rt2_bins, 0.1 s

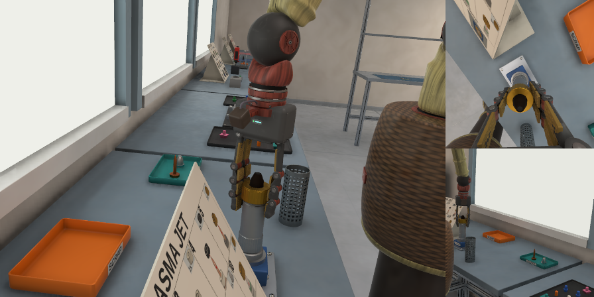R 430 387 157, 0 0 -100, 95 -31 0, 47. Camera 349 1022 460, 21 -92 -31, -97 -25 8

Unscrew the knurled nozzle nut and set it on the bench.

0 129 129 130 128 128 119 184
